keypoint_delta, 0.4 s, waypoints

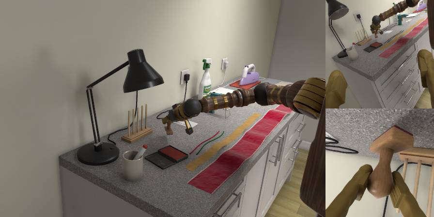R 52 513 1244, -41 56 72, -87 0 -50, 22. L 278 361 390, -16 7 98, 99 3 16, 100. Camera 602, 2 35 94, 100 -5 0

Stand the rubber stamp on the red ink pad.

R539495414423501450471501461 L500500500500500500500500500
